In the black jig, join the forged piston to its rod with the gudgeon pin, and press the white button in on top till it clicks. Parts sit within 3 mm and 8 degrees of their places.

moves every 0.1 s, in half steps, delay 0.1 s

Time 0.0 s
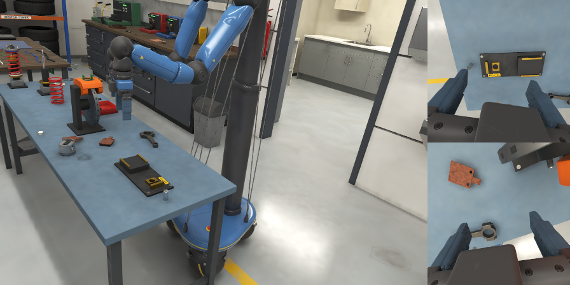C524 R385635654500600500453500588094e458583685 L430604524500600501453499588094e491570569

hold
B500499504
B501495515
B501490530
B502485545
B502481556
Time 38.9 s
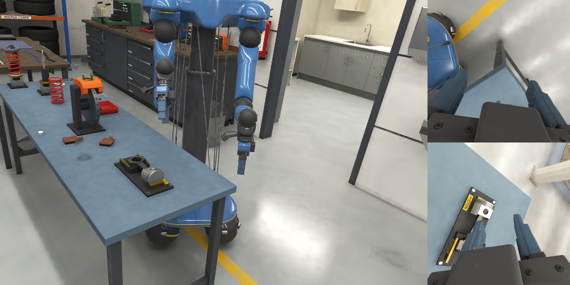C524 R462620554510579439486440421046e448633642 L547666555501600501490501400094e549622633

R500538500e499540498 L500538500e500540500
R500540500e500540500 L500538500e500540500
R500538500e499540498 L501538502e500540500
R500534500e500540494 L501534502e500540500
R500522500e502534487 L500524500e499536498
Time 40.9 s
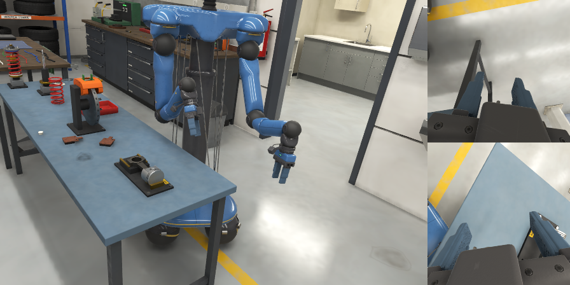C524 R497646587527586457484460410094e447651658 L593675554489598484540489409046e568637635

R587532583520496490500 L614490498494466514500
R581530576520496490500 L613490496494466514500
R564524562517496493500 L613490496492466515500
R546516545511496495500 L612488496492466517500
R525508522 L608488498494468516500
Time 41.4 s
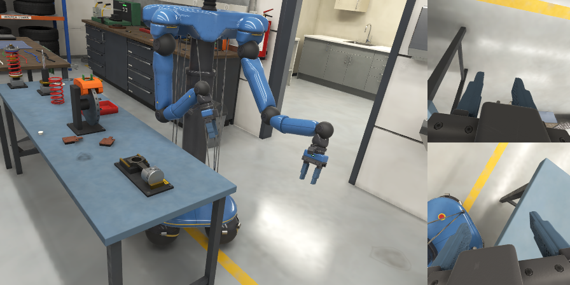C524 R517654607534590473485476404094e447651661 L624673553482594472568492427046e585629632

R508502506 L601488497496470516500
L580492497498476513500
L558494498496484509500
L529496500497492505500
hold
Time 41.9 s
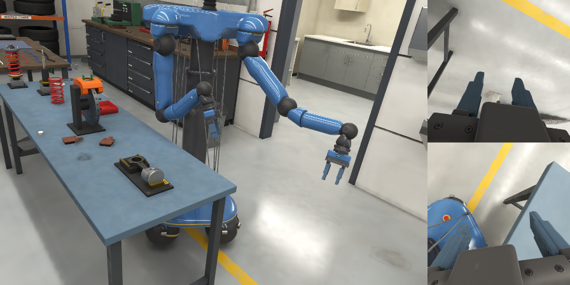C524 R519654609535590474485478404094e447651661 L645671552476591465583500444046e602614629

hold
hold
hold
L500500500
B500500499
B500500495
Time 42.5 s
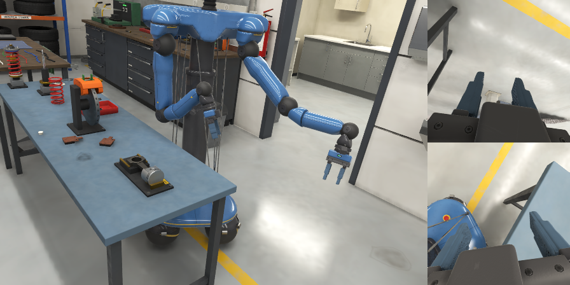C524 R519654609535590474485478404094e447651661 L646670552476590465583500445046e603614629

B500500490
B500499484
B500499479
B500498474
B500498469
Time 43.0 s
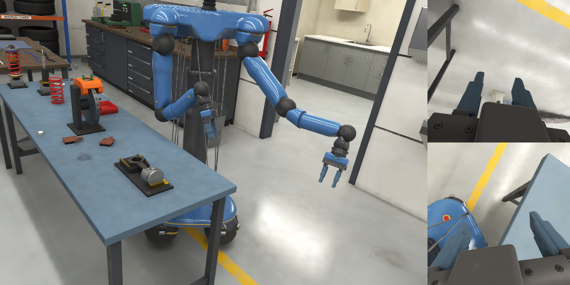C524 R514654608534590472480478405094e446651663 L638670544474590466580500440046e600614624

B500498464
B500498459
B500498454
B500498450
B500497446
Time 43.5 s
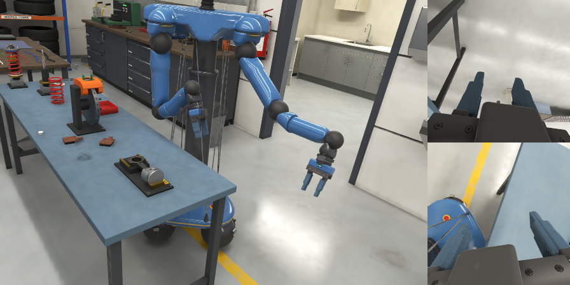C524 R500654605529590467466478409094e441651670 L612670523469590470570500428046e588614609

B500497442
B500497438
B500497434
B500496431
B500496429
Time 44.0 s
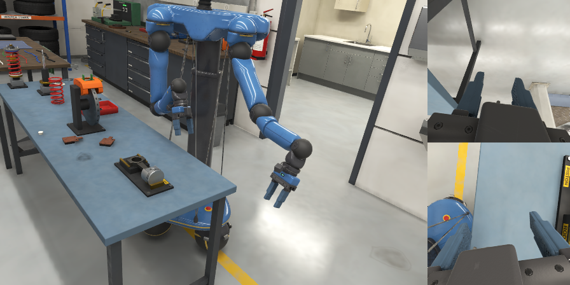C524 R478654606520590461445478419094e436651683 L568670500463590478551500414046e565614590

B500496426
B500496423
B500496420
B500496419
B500496418
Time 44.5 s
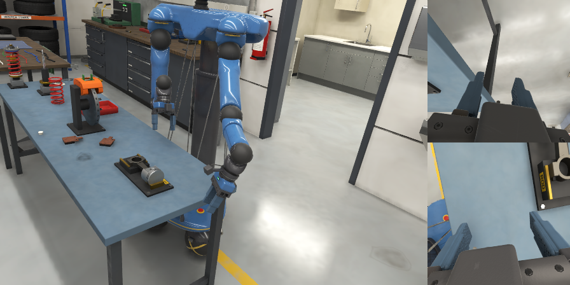C524 R452654614508590457424478439094e434651700 L506670487458590490524500403046e530614574

B500496417
B500496416
B500496415
B500496415
B500495416
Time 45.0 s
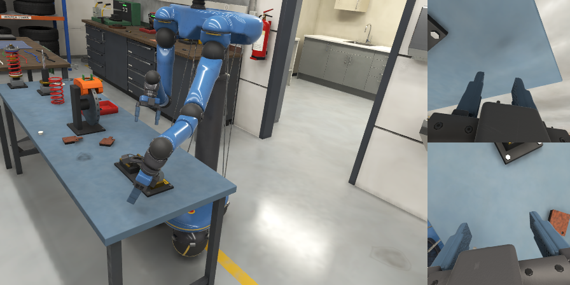C524 R427654632494590457408478466094e437651718 L438670493458590504491500400046e489614568

B500495416
B499496416
B499496418
B500496420
B500496422
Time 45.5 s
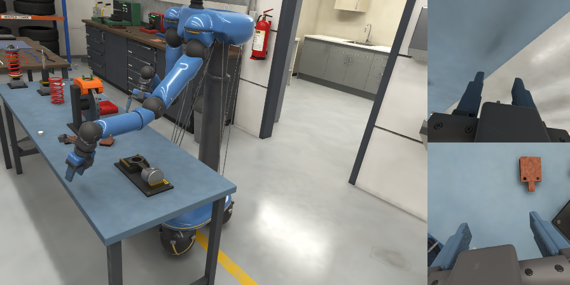C524 R409654656481590461403478497094e446651735 L376670521461590517460500408046e448614576

B500496424
B500496426
B500497429
B500497432
B500497436
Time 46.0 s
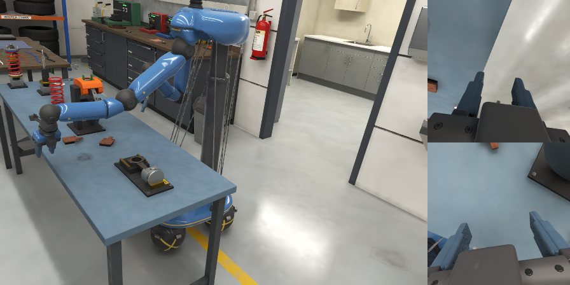C524 R401654682470590468406478525094e459651747 L331670561467591527436500423046e414614594

B500497439
B500497443
B500497447
B500497452
B500498456
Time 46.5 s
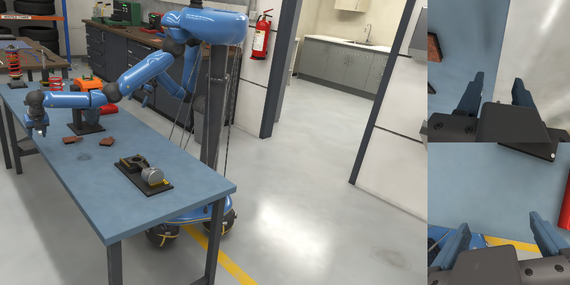C524 R399654702464590475413478545094e471651753 L305670600474590534421500439046e393614615

B500498461
B500499465
B500499470
B500499476
B500499481
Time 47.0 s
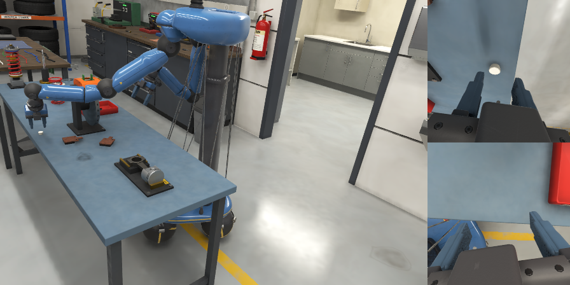C524 R401654714461590480420478555094e479651756 L294670625479590537414500450046e382614630

B500499486
B500499491
hold
hold
hold
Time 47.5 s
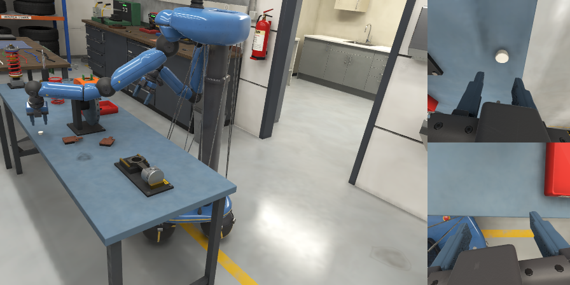C524 R401654718460590482422478559094e482651756 L291670634480590538411500454046e379614635

L498508499500478500500
L498518499500458500500
L500532500500462500500
L500538500500476500500
L499526498
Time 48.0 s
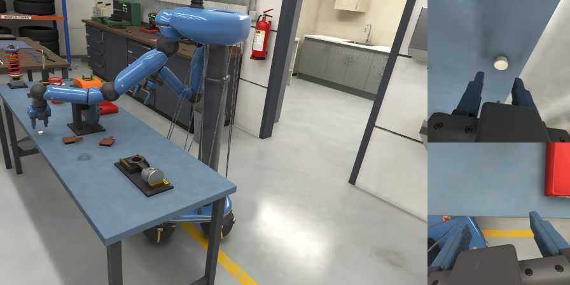C524 R402654718460590482422478559094e481651756 L290675634472591532425500434046e383620637

hold
hold
hold
hold
hold
L499498502
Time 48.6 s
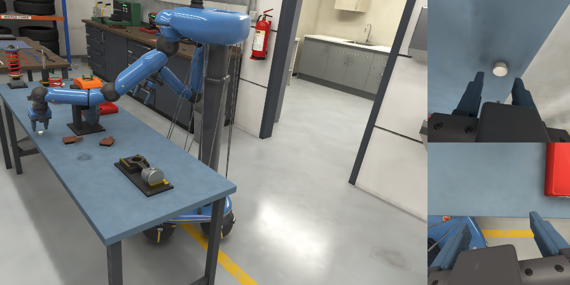C524 R401654718460590482422478559094e481651756 L290678634472591531426500432046e384620638

hold
hold
hold
L501516502
L499530502498498501460
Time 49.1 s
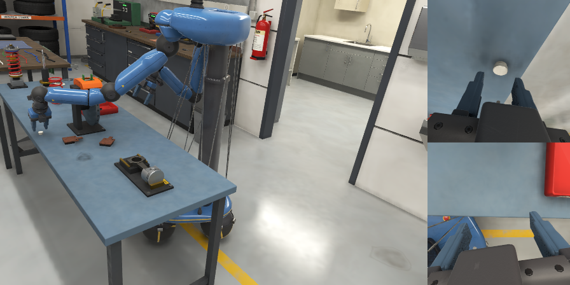C524 R401654718460590482422478559094e481651756 L290678634471591531426500432046e383620638

L501522502498498501460
L500506500500500500460
hold
hold
L502500499500500500467
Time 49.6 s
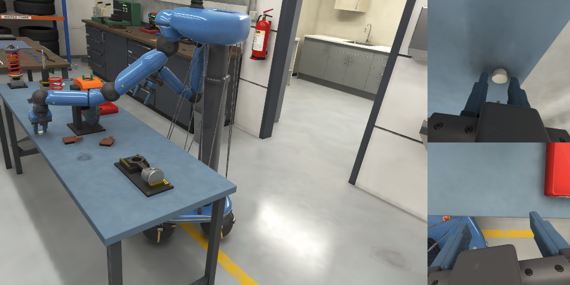C524 R401654718460590482422478559094e481651756 L290682634471591531427500432033e383620638

L500500500
hold
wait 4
L511472495498504501500
L525448486494512502500
L558454464485530505500
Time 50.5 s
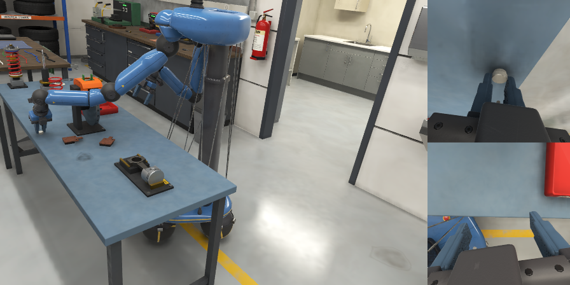C524 R401654718460590482422478559094e481651756 L291679634471591531426499433022e384621638

L591474446476546505500
L607486437474554503500
L608488435474556503500
L606490436474556503500
L606490436472556504500
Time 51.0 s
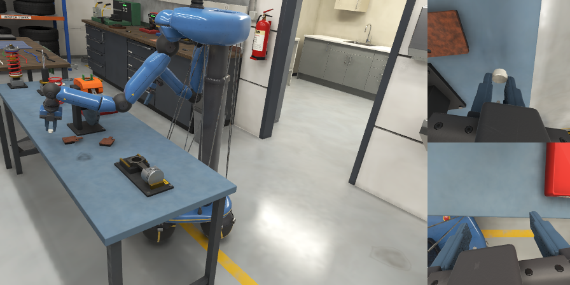C524 R402654718460590482422478559094e481651756 L311672622477594523408486464022e399634637

L608490433468556505500
L606490434466556506500
L606490434466556506500
L605488432465556502500
L605488432464556498500
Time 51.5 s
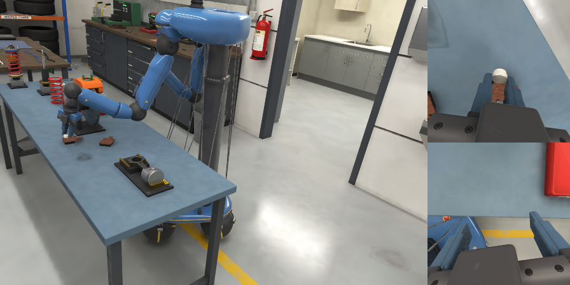C524 R401654718460590482422478559094e481651756 L342668602478597505406478526022e418643638

L607488431463556494500
L608488433463556488500
L609488432464556483500
L607488431467556479500
L609488431469554474500
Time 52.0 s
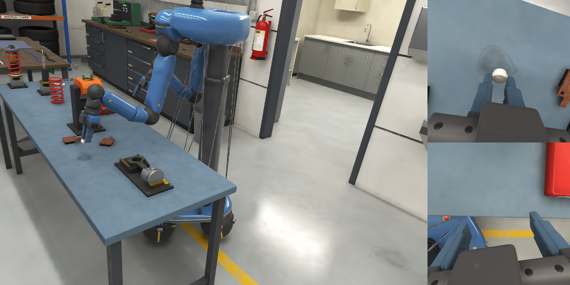C524 R401654718460590482422478559094e481651756 L371665584481597483433500574022e433648642

L609488432474554468500
L610488434477554465500
L612488436482554461500
L612486436486552458500
L610486434491552457500
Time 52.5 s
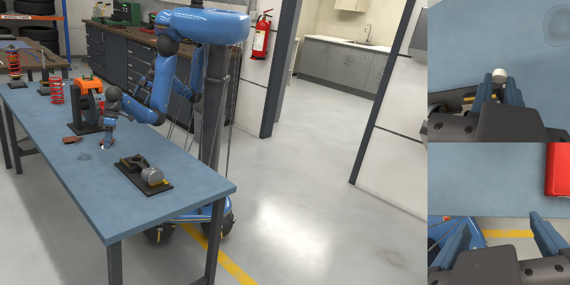C524 R401654718460590482422478559094e481651756 L401662567495594468482531593022e440649643

L610486434497552455500
L611488436502550456500
L611488438504550457500
L611486438509552458500
L609486439513550459500
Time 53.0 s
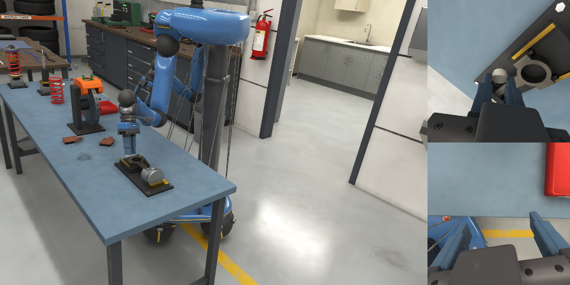C524 R401654718460590482422478559094e481651756 L431658550514592463540528587022e442648635

L599492446515546464500
L585500454515538473500
L554516470511524482500
L525528486507512490500
L509522495
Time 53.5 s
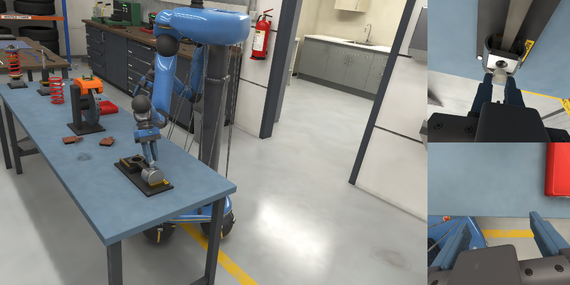C524 R402654718460590482422478559094e481651756 L455658537527591467574503567022e446645625

hold
hold
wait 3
L499500498
hold
hold
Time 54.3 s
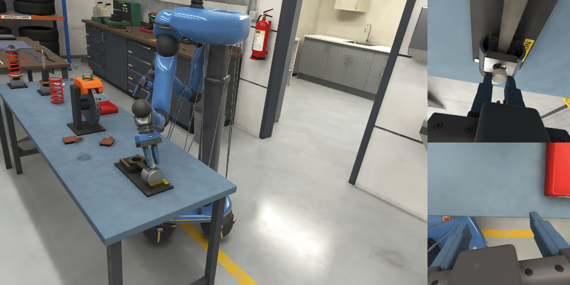C524 R401654718460590482422478559094e481651756 L456661536528590468575500566022e446645625

hold
L500502500502500499500
L499506498
L499508498
L500510500501500502500
L501510502
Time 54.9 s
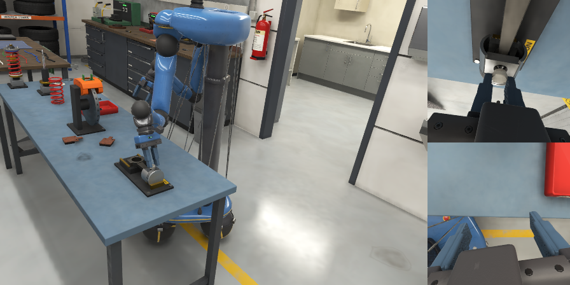C524 R401654718460590482422478559094e481651756 L456662536528591468575500566022e446645625

L500512500
L500514500
L500516500
L500520500
L500524500
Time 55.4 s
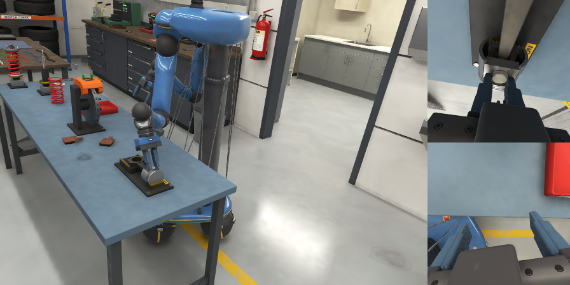C524 R401654718460590481422478559094e481651756 L456664536527591468575501566022e446646626

L500526500
hold
hold
L500512500502500499500
L500502500500500500514
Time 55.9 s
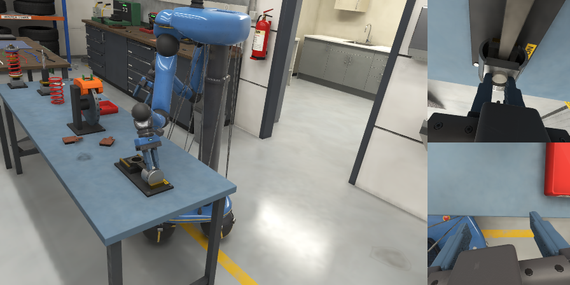C524 R402654719460590481422478559094e482651756 L456664536528590467575501566022e446646626

L502500499
hold
hold
L500498500
hold
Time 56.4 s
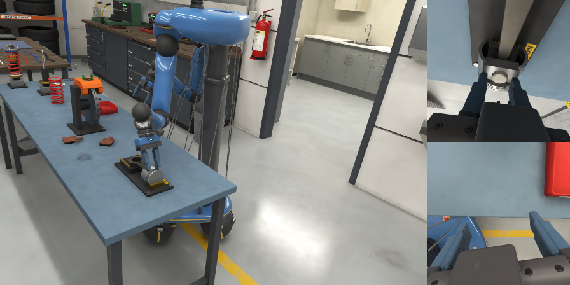C524 R401654718460590482422478559094e481651756 L456664536528590467575501566036e446646627

L499496502
L495480510498500501500
L492460523496500501540
L494446543490500501540
L499440561484500501540
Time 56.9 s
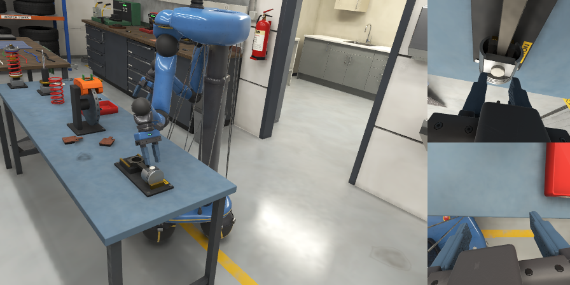C524 R401654718460590482422478559094e481651756 L455658539527590465575503566036e446646628

L503442568480500502540
L505448565480500502540
L504460551484500503540
L504474534490500501500
L503488518
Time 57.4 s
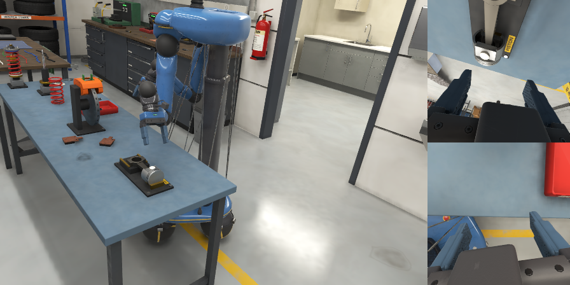C524 R401654718460590482422478559094e481651756 L455645556526583450575515564090e447650642

L502496506498500501500
hold
hold
hold
hold
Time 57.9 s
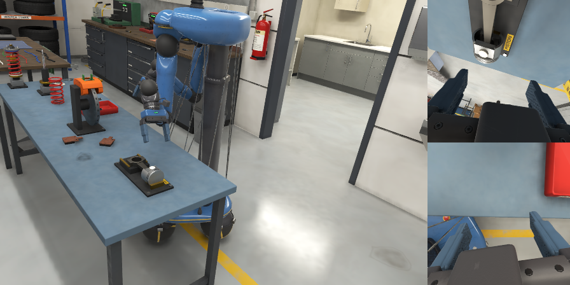C524 R401654718460590482422478559094e481651756 L455644557526582449575516564094e447650645

hold
hold
hold
hold
hold
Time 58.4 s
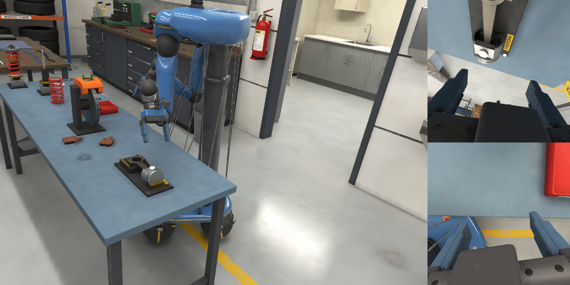C524 R401654718460590482422478559094e481651756 L455644557526582449575516564094e447650645

done
